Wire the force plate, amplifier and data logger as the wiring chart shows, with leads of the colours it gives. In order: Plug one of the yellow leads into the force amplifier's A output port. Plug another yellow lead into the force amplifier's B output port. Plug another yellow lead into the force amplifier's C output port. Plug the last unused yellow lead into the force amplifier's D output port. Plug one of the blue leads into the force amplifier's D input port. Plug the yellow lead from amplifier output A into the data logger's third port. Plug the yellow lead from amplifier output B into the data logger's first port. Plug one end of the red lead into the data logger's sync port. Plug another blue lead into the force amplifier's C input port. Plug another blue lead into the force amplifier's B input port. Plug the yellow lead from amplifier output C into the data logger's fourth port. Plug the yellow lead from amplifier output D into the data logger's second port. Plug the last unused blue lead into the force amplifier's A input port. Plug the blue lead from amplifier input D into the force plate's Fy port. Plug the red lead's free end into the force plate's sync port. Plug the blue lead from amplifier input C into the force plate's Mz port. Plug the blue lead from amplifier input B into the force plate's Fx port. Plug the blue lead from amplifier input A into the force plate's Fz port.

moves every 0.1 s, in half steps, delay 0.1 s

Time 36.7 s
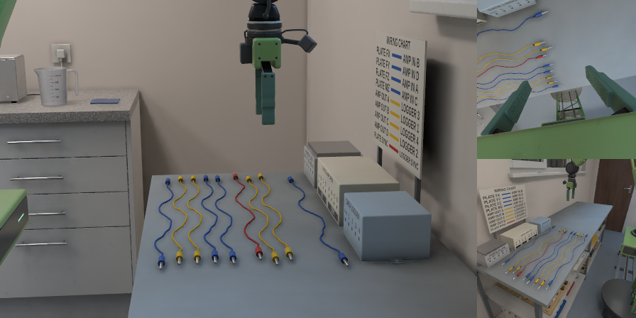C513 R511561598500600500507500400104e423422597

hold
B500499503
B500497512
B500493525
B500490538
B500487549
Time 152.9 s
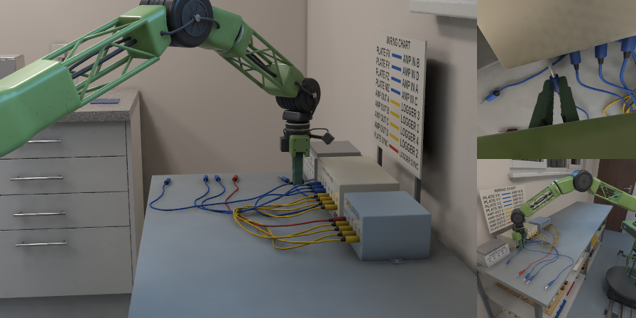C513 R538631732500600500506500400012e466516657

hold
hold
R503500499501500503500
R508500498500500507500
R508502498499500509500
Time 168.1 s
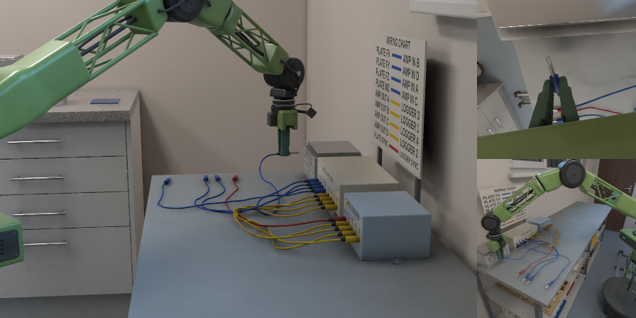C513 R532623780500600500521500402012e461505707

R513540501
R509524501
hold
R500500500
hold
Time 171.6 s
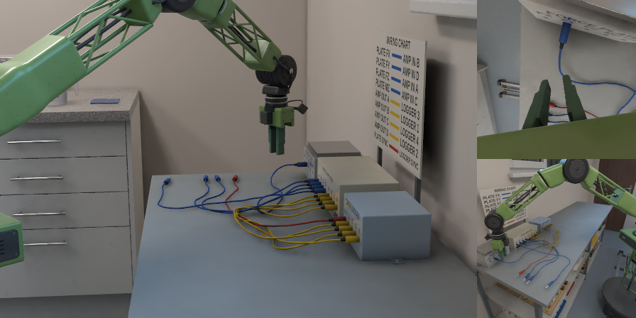C513 R525620779501600500556500417024e457499706

R430502491499446502500
R430506491500446500500
R430510491500446500500
R434520491499446502500
R438526494499448502500
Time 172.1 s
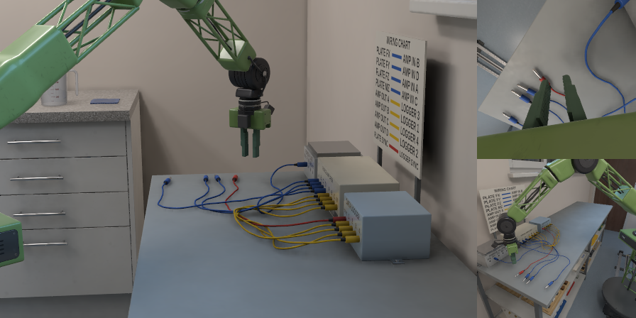C513 R506622776501600500589500455024e447488707

R448532496500454500500
R463532495500464500500
R483522496499480502500
R494508498499492502500
hold
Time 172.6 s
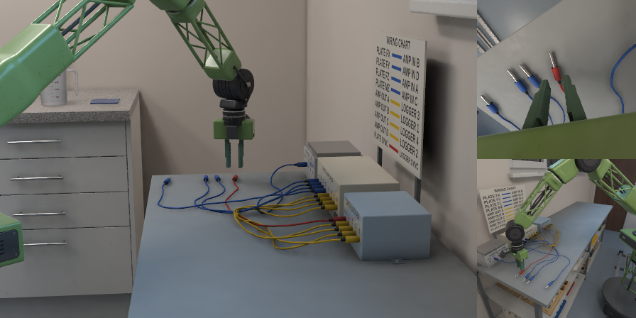C513 R497629775500600500599500486024e443487709

hold
R502520501500500500500
R503536499
R503540499500498500500
R502532501
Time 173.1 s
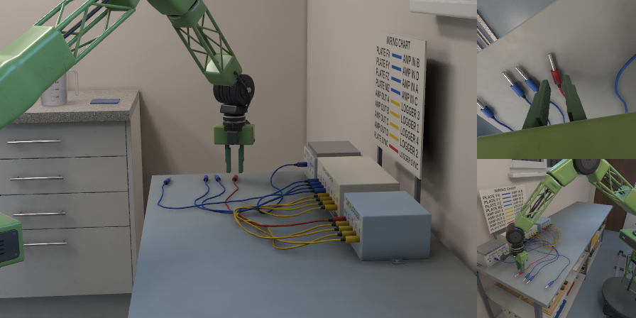C513 R497634775500600500599500487024e444489710

R500526500
R500522500
R500510500
hold
R500500500500500500476
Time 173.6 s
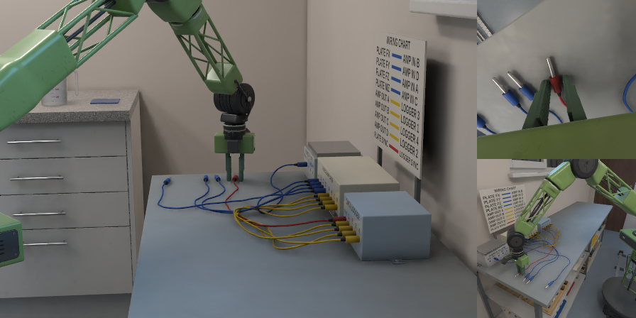C513 R497639775500600500599500487023e446493712

hold
hold
hold
hold
hold
